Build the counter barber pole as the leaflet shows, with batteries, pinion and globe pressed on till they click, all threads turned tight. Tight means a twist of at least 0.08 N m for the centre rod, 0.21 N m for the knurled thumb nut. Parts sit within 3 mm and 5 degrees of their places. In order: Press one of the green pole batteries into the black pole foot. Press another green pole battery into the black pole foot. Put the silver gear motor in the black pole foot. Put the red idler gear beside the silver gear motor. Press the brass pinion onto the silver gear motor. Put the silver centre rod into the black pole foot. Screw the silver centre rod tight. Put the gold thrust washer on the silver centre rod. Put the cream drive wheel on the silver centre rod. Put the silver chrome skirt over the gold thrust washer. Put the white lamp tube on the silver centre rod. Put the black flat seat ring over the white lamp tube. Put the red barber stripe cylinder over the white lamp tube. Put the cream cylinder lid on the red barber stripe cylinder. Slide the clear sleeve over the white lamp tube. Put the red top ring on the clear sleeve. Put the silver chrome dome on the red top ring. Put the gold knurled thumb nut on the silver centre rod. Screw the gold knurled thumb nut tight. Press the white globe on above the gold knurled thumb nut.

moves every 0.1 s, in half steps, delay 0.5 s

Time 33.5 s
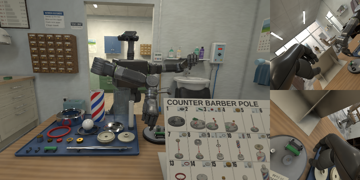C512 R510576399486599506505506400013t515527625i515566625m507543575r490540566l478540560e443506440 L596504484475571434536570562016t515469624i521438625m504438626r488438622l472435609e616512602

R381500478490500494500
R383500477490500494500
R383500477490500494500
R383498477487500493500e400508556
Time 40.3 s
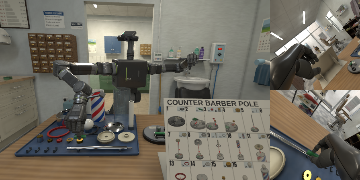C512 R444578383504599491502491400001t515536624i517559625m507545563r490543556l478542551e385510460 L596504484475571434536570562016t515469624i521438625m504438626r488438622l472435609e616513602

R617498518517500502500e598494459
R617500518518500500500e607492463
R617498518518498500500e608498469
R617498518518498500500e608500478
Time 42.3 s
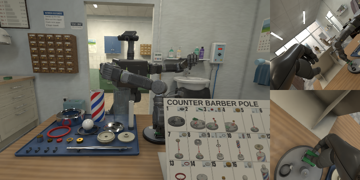C512 R533582398502593536504535407001t516536624i517559625m507545563r490543556l478542551e463513442 L596504484475571434536570562016t515469624i521438625m504438626r488438622l472435609e616512602

R495510503
hold
hold
R498500501
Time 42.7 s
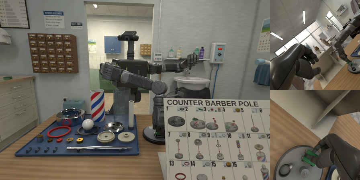C512 R533583398500593536502536407001t516536624i517559625m507545563r490543556l478542551e464514443 L596505484475571434536570562016t515469624i521438625m504438626r488438622l472435609e616512602

hold
Rt503512496i501488496
Rt501504499i500496499
R498498501t500499500i500501500
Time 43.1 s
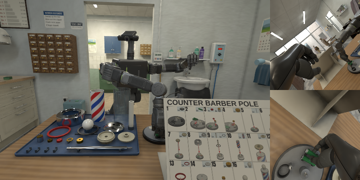C512 R532585398500593536502536407001t516536624i517559625m507545563r490543556l478542551e464515443 L596504484475571434536570562016t515469624i521438625m504438626r488438622l472435609e616512602

R498498501498500501500t500499500i500501500
R498496501496500500500t500498500i500502500
R497492504488500499500t500497500i500502500
R497488504481500498500t500494500i500504500m500500502r500499501l500499501
R496484506477500498500t500493500i499503500m500499506r500500503l500500503
R498484505477500498500t499502500i499497500m499499511r500497510l501497508
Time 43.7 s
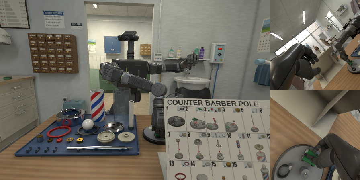C512 R532585398500594535501535406003t516535624i517561626m507545563r490543556l478542551e464514443 L596505484475571434536570562016t515469624i521438625m504438626r488438622l472435609e616512602

R497486504482500500500
R498492501487500500500t500505500i500495500
R498494501491500500500t500504500i500494500m500500502
Rt500504500i500495500
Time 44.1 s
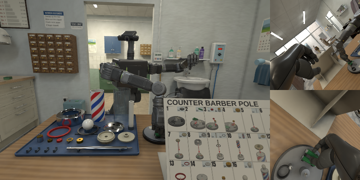C512 R532583398500597526502526403010t515529624i516564626m507544565r490543557l478541552e461512442 L596504484475571434536570562016t515469624i521438625m504438626r488438622l472435609e616512602

R496496502497500499500i501494500
Rt500504500i501494499
Rt500504500
hold
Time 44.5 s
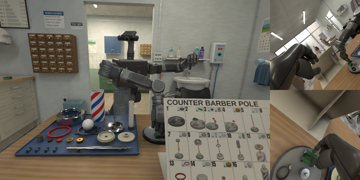C512 R532582398500599516502516401003t515534624i516559626m506544574r490540566l479539559e459509442 L596504484475571434536570562016t515469624i521438625m504438626r488438622l472435609e616512602

R498502501t500504500
R498508501i500499500
R498512501t501504499i501496499m500500499r500500499
R498512501t501507497i501492497m500500497r500500497l500501498
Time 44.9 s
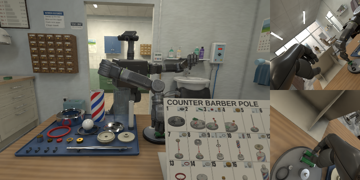C512 R532582398500599514502514401000t515538624i517553626m506543574r490540566l479539559e459509441 L596504484475571434536570562016t515469624i521438625m504438626r488438622l472435609e616512602

R497514504
R497516504t501508497i501492497m500500497r500500497l501500497
R497518504t501510497i501491497m500500497r500500497l501501498
R497516504t501511497i502490497m500500497l501501498
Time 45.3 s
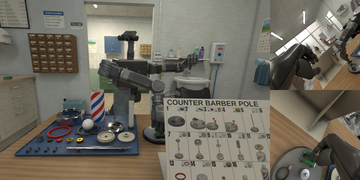C512 R532582398500599514502514401000t515540625i517553626m506543574r490540566l479539559e459509441 L596504484475571434536570562016t515469624i521438625m504438626r488438622l472435609e616512602

R497516504t501512496i502489496m500500497r500501497l500500498
R497516504i502488495m500500497l500500498
R497518504t502514495i502487495m500500497r500501497l500500498
R496498502
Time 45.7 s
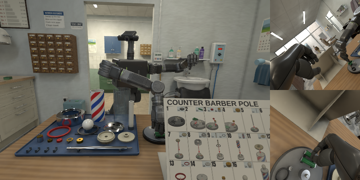C512 R532583398500599514502514401000t515540624i517551625m506544571r490540563l479539557e459510442 L596504484475571434536570562016t515469624i521438625m504438626r488438622l472435609e616512602

Rt502515495i502486495m500500497r500501498l500501498
Rm500501498r500501498
Ri503485494m500501498
Rt501507499i501496499m500501500r500501500
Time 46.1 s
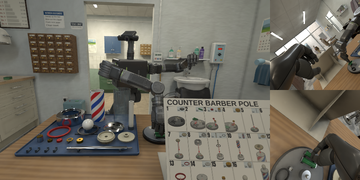C512 R533584397501599514502514401000t514540624i517550625m506544566r490541559l478540554e460511442 L596504484475571434536570562016t515469624i521438625m504438626r488438622l472435609e616512602

R497502504t501506499i500498499m500500504r500500503l501499502
R497502504t501505499i500499500m500499505r500499502
R497500504t501499499i499504500m500499505r500500502l501498503
R497498504t501492500i498514502m500500506r500500502l500499505
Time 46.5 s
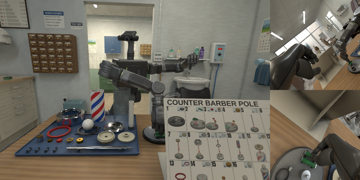C512 R532584397500599514502514401000t514540624i517549625m506544564r490542557l478541552e459510441 L596505484475571434536570562016t515469624i521438625m504438626r488438622l472435609e616512602

R497494504t501489499i498517501m500500506r500499507
R496492502i498519501
R496490500t500495500i499509498r500498503l500500502
R498484501i500501498r500500501
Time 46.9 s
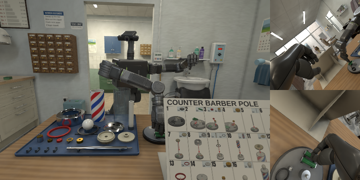C512 R532583398500599514502514401000t514540625i517551625m506544568r490541559l479540554e459510442 L596504484475571434536570562016t515469624i521438625m504438626r488438622l472435609e616512602

R498474501i500497499
R498468501
R496466502
R496472502
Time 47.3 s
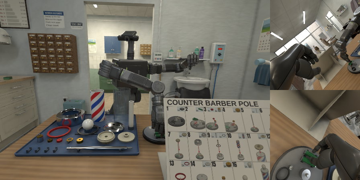C512 R532583398500599514502514401011t515529624i515568626m506544574r490540566l478539559e459509441 L596505484475571434536570562016t515469624i521438625m504438626r488438622l472435609e616512602

hold
hold
hold
hold
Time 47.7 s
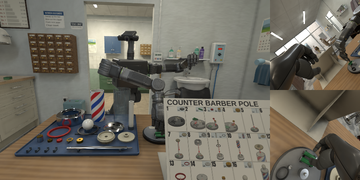C512 R532578398500599514502514401011t515529625i515565625m506544574r490540566l478539559e458507441 L596504484475571434536570562016t515469624i521438625m504438626r488438622l472435609e616512602

R498498501
hold
R496498500
hold
hold
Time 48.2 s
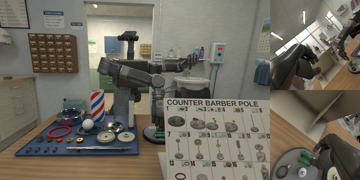C512 R532576398500599514502514401011t515529625i515565625m506544574r490540566l478539559e458506441 L596504484475571434536570562016t515469624i521438625m504438626r488438622l472435609e616512602

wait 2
Rt500497500i500505501m500500503
Rt500485502i500517502m499502518
Rt500471501i505531501m498522541
Rt500465499i505530499m497553546
Rt500473497i504522497m500553531
Ri505511497m502540510
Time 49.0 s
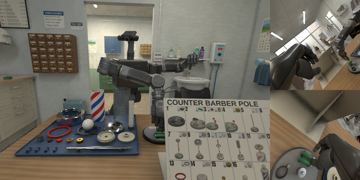C512 R532576398500599514502514401012t515528625i515566626m506544575r490540566l478539559e458506441 L596504484475571434536570562016t515469624i521438625m504438626r488438622l472435609e616512602

Rm503519500
Ri503503499
Rt500499500
Rm500501500
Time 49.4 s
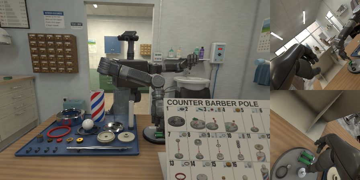C512 R532576398500599514502514401092t515491624i520602625m504593626r490540566l478539559e458506441 L596504484475571434536570562016t515469624i521438625m504438626r488438622l472435609e616512602

hold
R485498501t500510501i500496500m500495500
R460496500500502500500t500512501i500490500m500489500
R429496498498504501500t500512501i501490500m500488500
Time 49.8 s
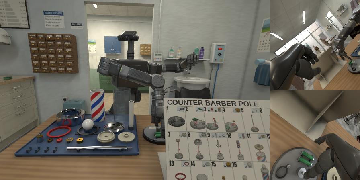C512 R532576398500599514502514401096t515488623i523603625m507606625r490540566l478539559e458506441 L596504484475571434536570562016t515469624i521438625m504438626r488438622l472435609e616512602

R404494498497504499500t500511500m500488500
R388496497497506499500t500513500i500493499m500488500
R379496497497506499500t500513500i500489500m500488500
R379496497498506501500t500511500i500489500m500488500
R379494497498506501500t500504500i500490500m500495500
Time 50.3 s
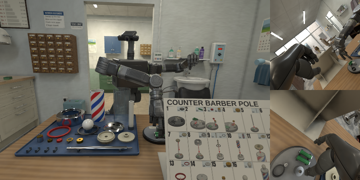C512 R524576398500599514500514401078t515500624i524592626m506595625r490540566l478539559e452505440 L596505484475571434536570562016t515469624i521438625m504438626r488438622l472435609e616512602

R379496497498506501500t500502500i500495500m500495500
R379496497496506500500t500498500i500499500m500499500
R379496497t500504500i500499500m500496500r500500499e399498532
R379496497498506501500t500501500m500498500r500500501e400500538
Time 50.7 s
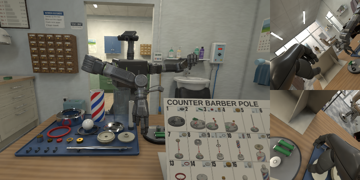C512 R505575397501599512497512401053t515514624i524582626m506582625r490540566l478539559e432503440 L596504484475571434536570562016t515469624i521438625m504438626r488438622l472435609e616512602

R381494496498506501500t500503500i500498500r499500500e403504543
R382498498496506502500r500500501e408510548
R381496496496506502500
R381496496496506502500
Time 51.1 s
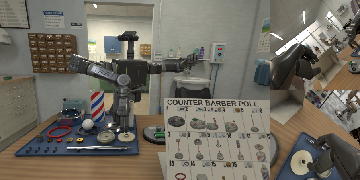C512 R482575397501600509493509401048t515515624i524578626m506578625r490540566l478539559e412503445 L596504484475571434536570562016t515469624i521438625m504438626r488438622l472435609e616512602

R381496496498506501500
R382496498497506499500
R381496496496506500500
R381496496496506502500
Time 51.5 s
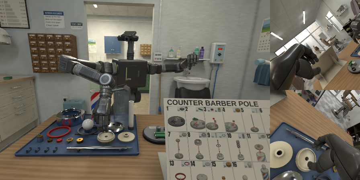C512 R457574396501600507489507401043t515518624i524576626m506576625r490540566l478539559e394504454 L596504484475571434536570562016t515469624i521438625m504438626r488438622l472435609e616512602

R383496495496506502500
R384496497498506501500
R381496496498506501500
R384496497496506502500
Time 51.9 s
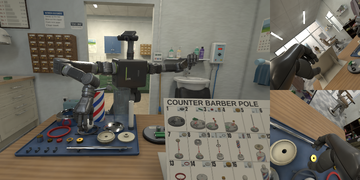C512 R434574395501600505485505401043t515518624i524576626m506576625r490540566l478539559e379509467 L596504484475571434536570562016t515469624i521438625m504438626r488438622l472435609e616512602

R384498497496506502500
R386496498496504502500e476528555
R394496496498504501500
R412496496497504499500
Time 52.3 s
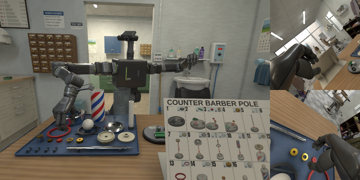C512 R412573395501600503481503402043t515518624i524576626m506576625r490540566l478539559e370514479 L596504484475571434536570562016t515469624i521438625m504438626r488438622l472435609e616512602

R440498497498504501500
R469498500
R493498499
R502498499498500501500
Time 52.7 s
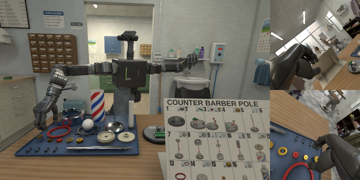C512 R391573394500600501478501402043t515518624i524576626m506576625r490540566l478539559e365519489 L596504484475571434536570562016t515469624i521438625m504438626r488438622l472435609e616512602

hold
hold
hold
hold
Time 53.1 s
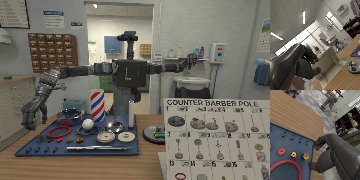C512 R385573394500600501477501403043t515518624i524576626m506576625r490540566l478539559e364520492 L596504484475571434536570562016t515469624i521438625m504438626r488438622l472435609e616512602

hold
R504498498
hold
R504498498
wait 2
R502522499
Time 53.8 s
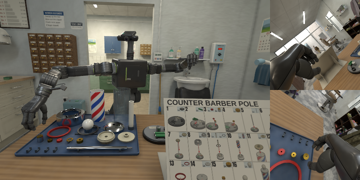C512 R385573394500600500477500403043t515518624i524576626m506576625r490540566l478539559e364520492 L596504484475571434536570562016t515469624i521438625m504438626r488438622l472435609e616512602

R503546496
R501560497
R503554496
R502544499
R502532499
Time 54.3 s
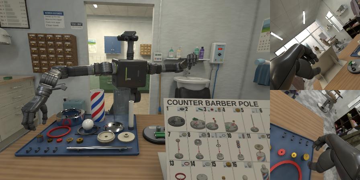C512 R385573394500600500477500403043t515518624i524576626m506576625r490540566l478539559e364519492 L596504484475571434536570562016t515469624i521438625m504438626r488438622l472435609e616512602

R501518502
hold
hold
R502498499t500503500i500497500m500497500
